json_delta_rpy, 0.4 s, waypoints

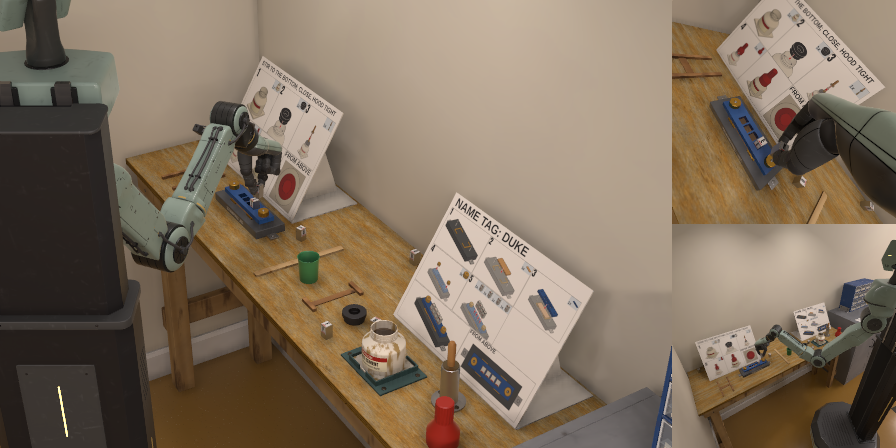R 693 -269 121, 0 1 -100, 85 -52 0, 3, tips 20 42 148, 21 73 150, 8 54 76, -13 52 67. Base. Camera -1559 -460 1366, 86 0 -52, 0 -100 0

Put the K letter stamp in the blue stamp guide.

{"arm": {"position": {"x": 48.9, "y": 21.1, "z": -10.8}, "rotation": {"roll": -0.6, "pitch": 0.0, "yaw": -26.2}, "grip": 0.00, "thumb": {"thumb_x": 1.8, "thumb_y": 15.0, "thumb_z": -5.0}, "index": {"index_x": 2.0, "index_y": -14.7, "index_z": -4.8}, "middle": {"middle_x": -0.1, "middle_y": -0.5, "middle_z": 0.1}, "ring": {"ring_x": 0.0, "ring_y": -0.4, "ring_z": 0.4}}}
